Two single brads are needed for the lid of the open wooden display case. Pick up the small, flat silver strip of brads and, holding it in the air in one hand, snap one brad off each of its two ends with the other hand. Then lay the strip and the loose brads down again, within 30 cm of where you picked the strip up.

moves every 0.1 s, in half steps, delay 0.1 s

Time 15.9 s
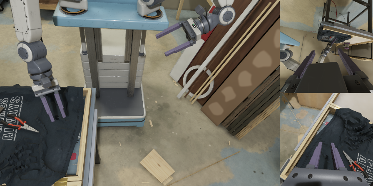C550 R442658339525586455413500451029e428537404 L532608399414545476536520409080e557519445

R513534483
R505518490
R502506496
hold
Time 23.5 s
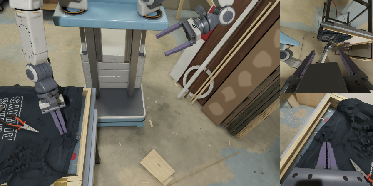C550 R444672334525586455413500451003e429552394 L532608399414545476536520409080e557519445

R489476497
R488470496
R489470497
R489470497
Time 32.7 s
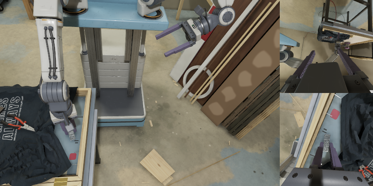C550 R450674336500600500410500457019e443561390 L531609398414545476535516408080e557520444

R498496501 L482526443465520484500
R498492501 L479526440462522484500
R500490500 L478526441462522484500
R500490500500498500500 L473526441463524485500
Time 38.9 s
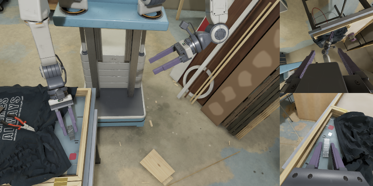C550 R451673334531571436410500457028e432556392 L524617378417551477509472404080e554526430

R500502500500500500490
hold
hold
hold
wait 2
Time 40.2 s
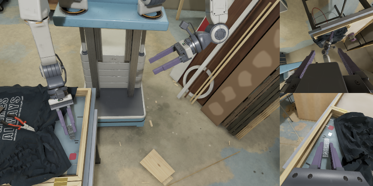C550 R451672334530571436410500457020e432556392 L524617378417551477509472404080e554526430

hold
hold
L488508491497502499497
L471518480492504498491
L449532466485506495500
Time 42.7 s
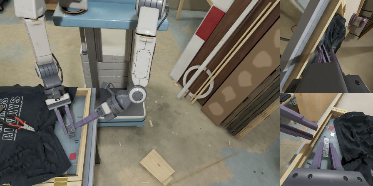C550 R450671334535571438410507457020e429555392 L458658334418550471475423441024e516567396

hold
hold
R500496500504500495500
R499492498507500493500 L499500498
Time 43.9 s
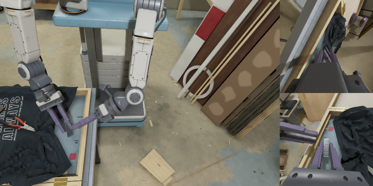C550 R449665334547573451413531462020e424551395 L457659334418549470474423442024e515569396

R496480498521502480500 L496502498
R494480499520502483500 L497502499
R496482500517502485500 L497502499
R498486501512502488500
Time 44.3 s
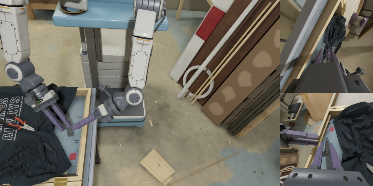C550 R448661333555573459416544468018e421551395 L456659333418549470474423442024e515569396

R498492501507502493500
hold
hold
hold
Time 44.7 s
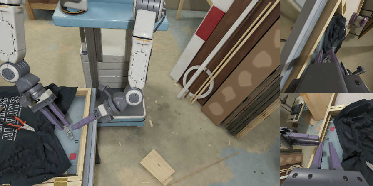C550 R448660333557573462418549471018e419551396 L456659333418549470474423442024e514569396

hold
R500502500495498503510 L500500500499500498492
R499506503489496505500 L498502501497498499500
R499512506480492510500 L499502503495498496500
R497516507472490512500 L498504504493498497500
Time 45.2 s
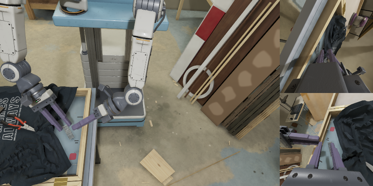C550 R448661334556572460418547468028e419551396 L456660333419550469474422443016e514569396

R497518507469490514500 L498504504491496494500
R497520507467488515500 L498506504490496495500
R495520508467488515500 L498506504489496493500
R495520508466488516500 L498506504489496493500
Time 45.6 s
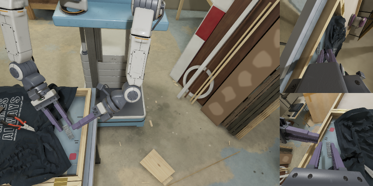C550 R448664335554569451417533455028e419552395 L456661334421550465473420446016e513568396

R495518508466488516500 L498506504489496493500
R498518508467488518500 L498506504489496493500
R497518507467488518500 L499506506489496493500
R497518507468488517500 L497506507489496493500
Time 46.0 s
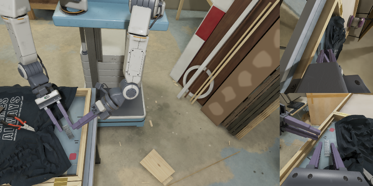C550 R447667336551563441418515445028e418556393 L455662335424551460471418451016e511566397

R499518503475492513500 L497506507490496495500
R501516502482494509500 L498506504491496494500
R503514498 L499504503492496495500
R503510498
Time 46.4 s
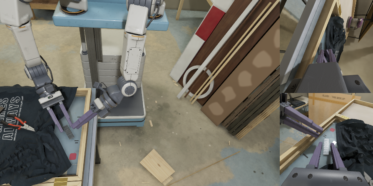C550 R447670337549558435420501440028e418561391 L455663335427551455469416455016e509565398

R503508498
R502504499
hold
hold
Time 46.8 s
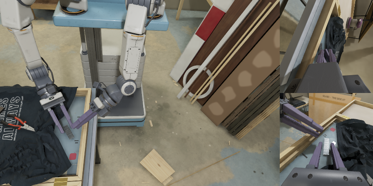C550 R447671336550557435421500439028e418563391 L455663336428551454468416456016e508565398

hold
R500502500
R500504500500498500500
R500506500
R498506501
R498504501500498500500
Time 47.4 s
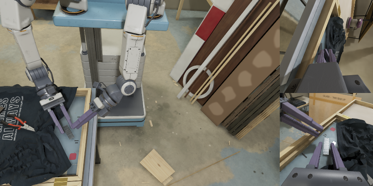C550 R447672336550557435421500439028e418563391 L455663336428551454468416456016e508565398

hold
R500502500
hold
hold
R500502500500500500490
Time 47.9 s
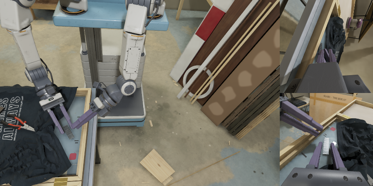C550 R447672336551557436421500438028e417564390 L455663336428551454468416456016e508565398

hold
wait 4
R501500502
R500498500502500499500
R500494500509502495500
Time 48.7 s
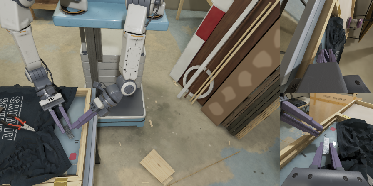C550 R447672336551557435421500438020e417564390 L455663336428551454468416456016e508565398

R499488498514502489500
R501482497523502481500
R500478496530502477500
R498478497535502474500 L496502498
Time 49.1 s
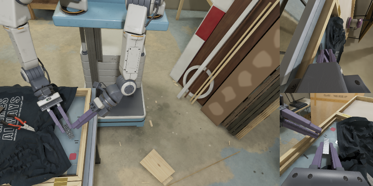C550 R447670336555559441421512439020e417562391 L455663336428551454468416456016e508565398

R499478498537502473500 L492504495
R499478498536504471500 L486508492
R498478497535504474500 L482512490500498500500
R498482497530504477500 L481514488
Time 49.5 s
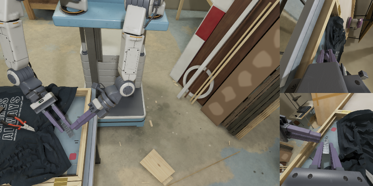C550 R447667335564561452424537446019e414560393 L453664335428551454468416456016e508566398

R499486498525502483500 L481514488
L488510491
L492504495
hold
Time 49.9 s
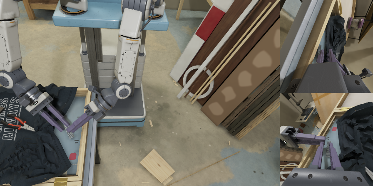C550 R447664335569560460428550452018e412560393 L450666333428551453469416456016e506569398

R500498500
hold
R500500500500500500510
R500502500497500502500 L501498502
R501504502491500508500 L504498502
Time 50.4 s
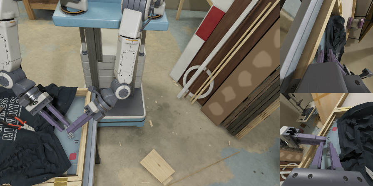C550 R447664335569560460428550453029e412560393 L450666333428551453469416456016e505569398

R502508503485502514500 L507496503
R503510505477502519500 L508494505500500500517
R501512506473504521500 L509494506499500498500
R501514506471504525500 L509494506500502496500
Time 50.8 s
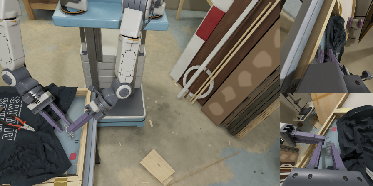C550 R447665335565561454425542449028e413559393 L451665333428551453469416456020e506569398

R501514506471504525500 L509498506499504491500
R501514506470502528500 L507500503499506487500
R501512506469502526500 L501500502497508483500
R500512504471502525500 L496502500496510479500
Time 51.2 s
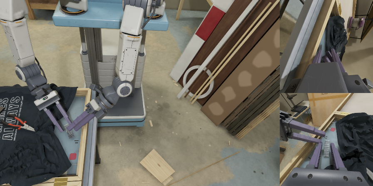C550 R447668336555561442419521446028e417558393 L452665334429554454464417457033e506566398

R501514502476504522500 L496504500495512477500
R501514502482502516500 L494504499495512477500
R502512499 L497504499497510480500
R502510499 L497504499498506485500
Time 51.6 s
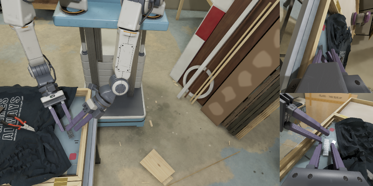C550 R448670337546558433416502445028e420560391 L452665334434561457452421462033e505564399

R503506498 L498502501499504491500
R502504499
hold
hold
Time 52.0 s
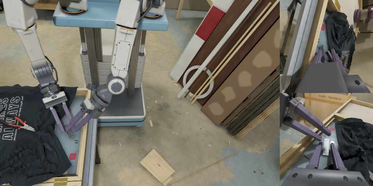C550 R448671337545557432417500445028e421562390 L451666334437566459445425464033e503563400

R500502500 L500502500500500500481
R500504500 L503504501
R500506500 L504508502
R500506500 L507510503
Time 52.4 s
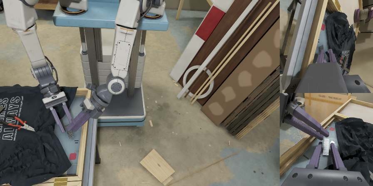C550 R448672337545557432417500445028e421563390 L451666334437566459445425464014e503564400

L505510504
L505508504
hold
hold
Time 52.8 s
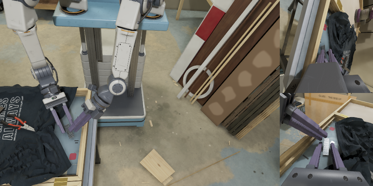C550 R448672337545557431417500445028e421563390 L452668335437566459445425464014e504564400

hold
R500502500500500500490
hold
hold
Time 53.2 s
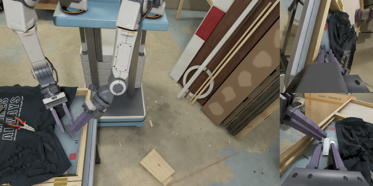C550 R448672337545557431417500445019e421563390 L452668335437566459445425464014e504564399

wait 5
R500500500
hold
R500498500
R501496502 L500500500
R500494500
R500492500
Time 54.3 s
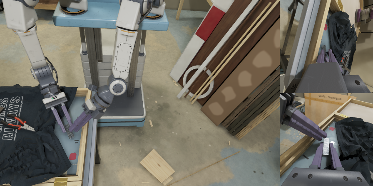C550 R448672337545557432417500445020e421563390 L452668335437566459445425464014e504564399

R500492500
R500492500
R500492500
R500492500
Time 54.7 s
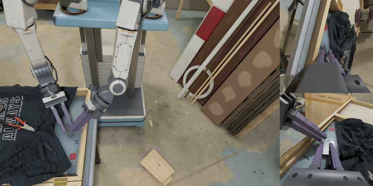C550 R448671337545557431417500445020e421562391 L452668335437566459445425464014e504565399

R500494500
R500494500
R500494500
R500492500
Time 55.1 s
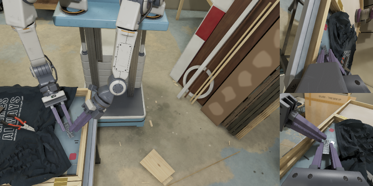C550 R448670337545557431417500445020e421561391 L452668335437566459445425464014e504565399

R500492500
R500492500
R500494500
R501494502
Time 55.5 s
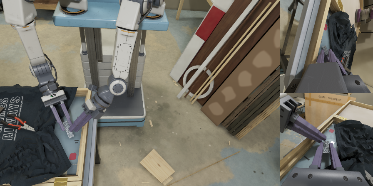C550 R448668337545557431416500445020e421560391 L452668335437566459445425464014e504565399

hold
hold
hold
hold
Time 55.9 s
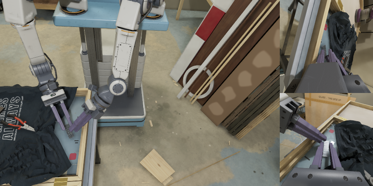C550 R448668337545557431417500445018e421559392 L452668335437566459445425464014e504565399

R500504500500500500497
R500510500
R500518500
R500520500
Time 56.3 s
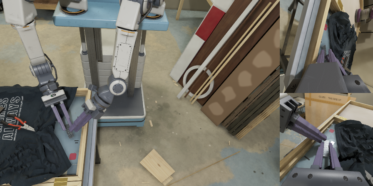C550 R448669337545557432417500445015e421560391 L452668335437566459445425464014e504565399

R498518501
R498512501
R500508500
hold
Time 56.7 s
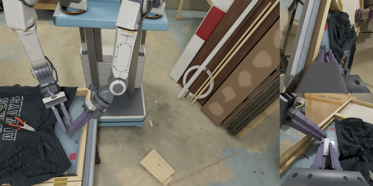C550 R448672337545557432417500445015e420562390 L452668335437566459445425464014e504565399

R500502500
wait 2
R500498500
R500496500501500502511 L499500498
R502496499 L501502497
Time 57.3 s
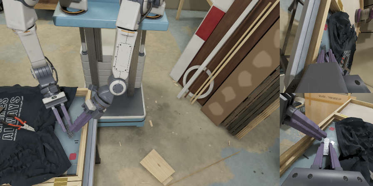C550 R448672337545557431417500445015e420563390 L452668335437566459445425464014e504565399

R502496496 L501502497
R502498496
R502500496
R502502499
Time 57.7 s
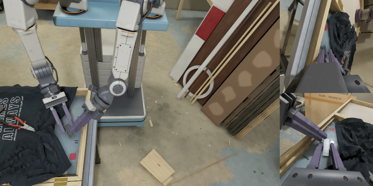C550 R448672336545558432417500445026e421562390 L452668334437566459445425464014e504565399

R502506499
hold
R500504500
hold
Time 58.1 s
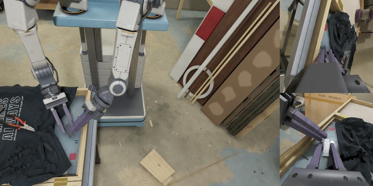C550 R448672336545558432417500445026e421563390 L452668334437566459445425464014e504565399

R500502500500500500492
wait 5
R498500501
R498498501
R498490501
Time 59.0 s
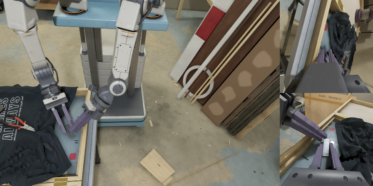C550 R448672336545557432417500445020e421563390 L452668334437566459445425464014e504565399

R500482500 L499500498
R500476500 L496502498
R500476500 L496504498
hold
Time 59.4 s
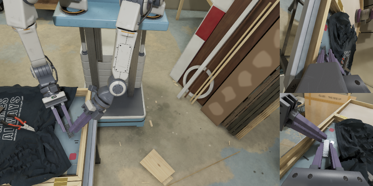C550 R448670336545558432417500445018e421561391 L452668334437566459445425464014e504565399

R500490500 L497502499
R501498502
hold
hold
